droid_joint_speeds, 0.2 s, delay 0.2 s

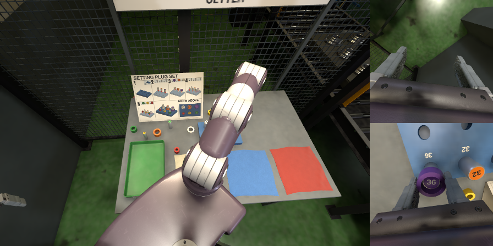R joints 73 59 21 71 1 29 -35, 195 -631 97, 1 0 -100, 63 78 0, 51. L joints 26 38 8 96 0 38 -26, 446 377 263, 0 0 -100, 0 100 0, 94. Torso joints 894. Base. Head -43 57. Camera -7 -49 906, 40 -37 -84, -68 -73 0

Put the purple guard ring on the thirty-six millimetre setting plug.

[0.00, 0.06, 0.00, -0.04, 0.00, -0.02, 0.00, 0.57, 0.00, 0.00, 0.00, 0.00, 0.00, 0.00, 0.00, 0.00, 0.000, 0.000, 0.000, 0.00, 0.00, 0.00]
